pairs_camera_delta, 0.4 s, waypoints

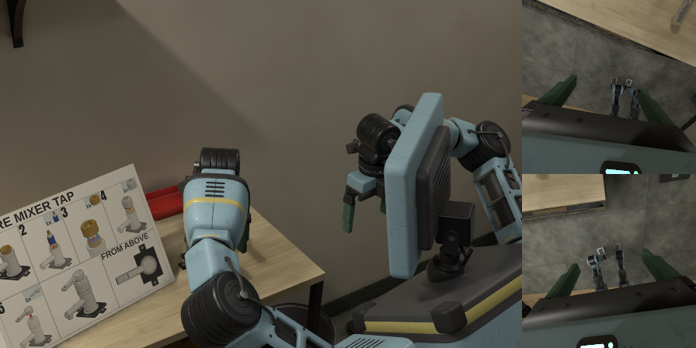R 234 95 1636, -5 85 52, 77 -30 57, 110. L -85 164 1454, -5 85 52, 76 -31 57, 110. Base. Camera 1157, 4 -85 -52

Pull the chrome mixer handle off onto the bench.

R: position x=-2 y=+0 z=+3 rotation rx=-0.1 ry=+0.1 rz=-0.1 | L: position x=-2 y=+0 z=+3 rotation rx=-0.1 ry=+0.1 rz=-0.1 | base forward=+69 left=-4 turn_left=+8.8
